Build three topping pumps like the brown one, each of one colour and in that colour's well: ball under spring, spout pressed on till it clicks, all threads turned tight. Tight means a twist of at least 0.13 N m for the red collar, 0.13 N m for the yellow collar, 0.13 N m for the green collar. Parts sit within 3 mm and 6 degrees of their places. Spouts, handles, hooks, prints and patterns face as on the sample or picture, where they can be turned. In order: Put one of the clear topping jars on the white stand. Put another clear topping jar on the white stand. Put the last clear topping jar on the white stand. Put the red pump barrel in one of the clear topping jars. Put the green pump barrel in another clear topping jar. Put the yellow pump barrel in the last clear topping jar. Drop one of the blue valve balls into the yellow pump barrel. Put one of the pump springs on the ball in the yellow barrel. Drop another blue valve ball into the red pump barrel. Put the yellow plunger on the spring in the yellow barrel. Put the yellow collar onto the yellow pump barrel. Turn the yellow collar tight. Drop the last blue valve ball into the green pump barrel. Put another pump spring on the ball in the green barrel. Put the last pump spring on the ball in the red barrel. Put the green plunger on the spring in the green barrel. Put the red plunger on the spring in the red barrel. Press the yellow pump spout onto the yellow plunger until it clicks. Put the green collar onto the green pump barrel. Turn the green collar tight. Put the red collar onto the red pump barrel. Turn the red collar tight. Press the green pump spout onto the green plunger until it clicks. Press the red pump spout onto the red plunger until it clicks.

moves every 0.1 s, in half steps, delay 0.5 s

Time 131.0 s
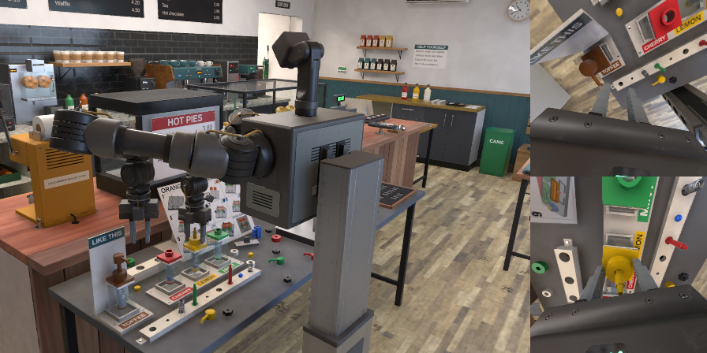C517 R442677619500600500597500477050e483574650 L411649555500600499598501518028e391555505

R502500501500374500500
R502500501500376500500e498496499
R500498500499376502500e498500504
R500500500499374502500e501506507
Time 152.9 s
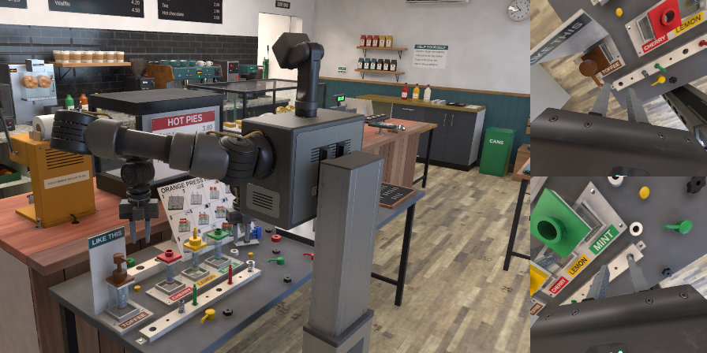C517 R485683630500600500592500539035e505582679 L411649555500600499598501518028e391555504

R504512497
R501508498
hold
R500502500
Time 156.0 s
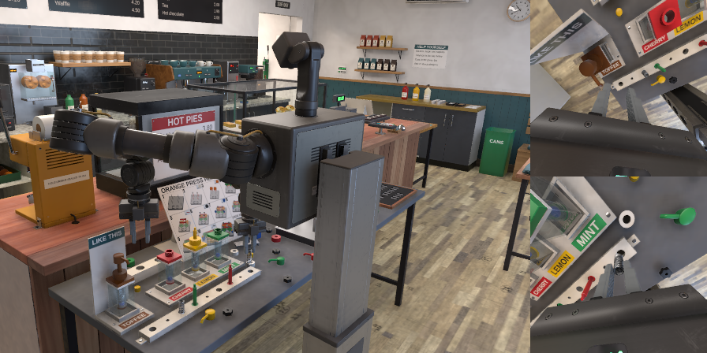C517 R491688627500600500592500540018e506591678 L411649555500600499598501518028e391555505

R425430538
R428456535
R436478533
R456500525
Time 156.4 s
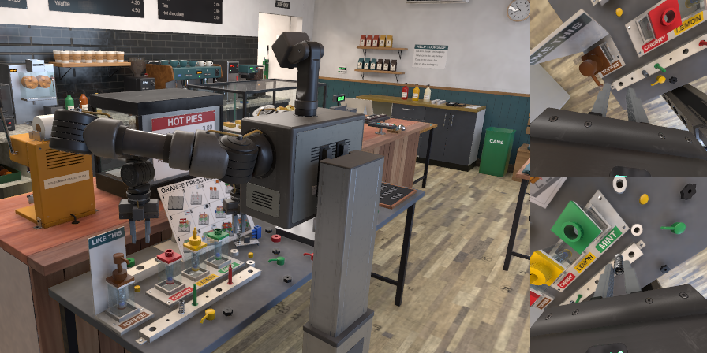C517 R480670633500600500592500540018e505574680 L411649555500600499598501518028e391555505

R472510515
R487514507
R495512502
hold
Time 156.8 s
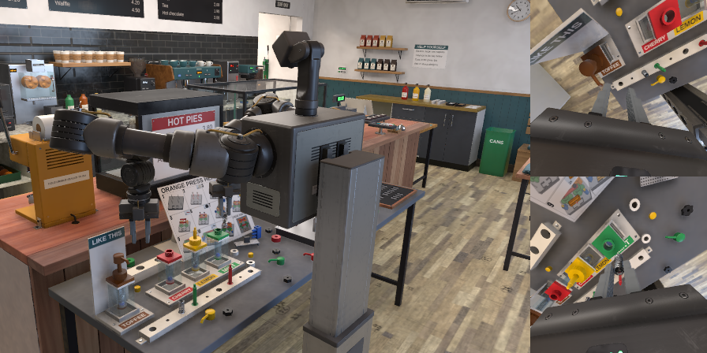C517 R466658640500600500592500539018e504562679 L411649555500600499598501518028e391555505

R500504500
R500502500
hold
hold
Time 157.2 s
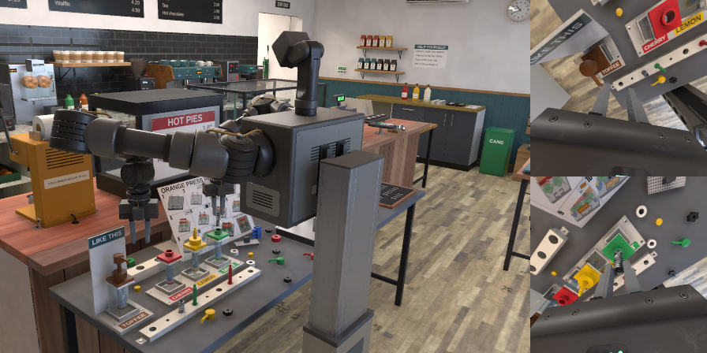C517 R461660643500600500592500540018e502563677 L411649555500600499598501518028e391555505

hold
hold
R501506498
R501516498
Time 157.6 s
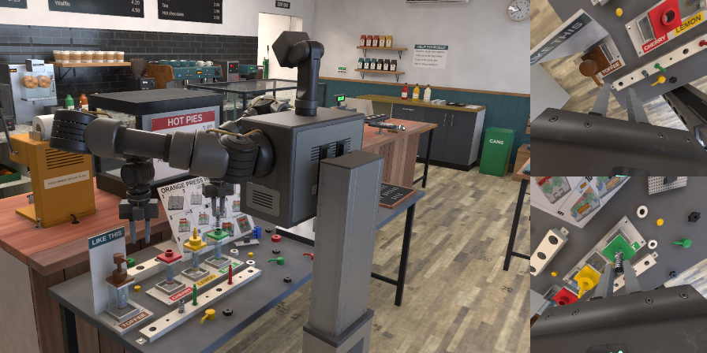C517 R460661643500600500592500539018e502564677 L411649555500600499598501518028e391555505

R503528499
R502536501499500502500
R500544500
R503562499
R502566496
R500552496
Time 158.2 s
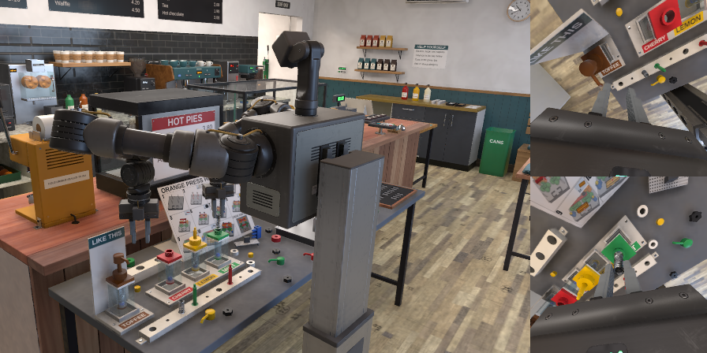C517 R461663642500600500592500540018e502565677 L411649555500600499598501518028e391555505

R501532498
hold
hold
hold
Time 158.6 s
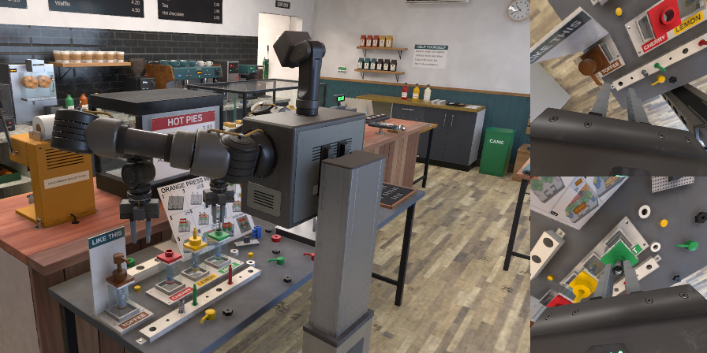C517 R461669643499600500592501539019e502570677 L412649555499600500598501518028e391555505

hold
R502502501498500499514
hold
hold
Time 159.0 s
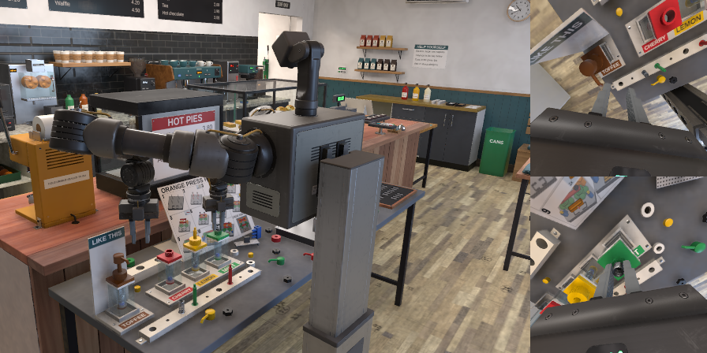C517 R460675642499600500592501540018e501575676 L411649555500600500598501518028e391555505

R502502501500498500500
R500500500
hold
hold
hold
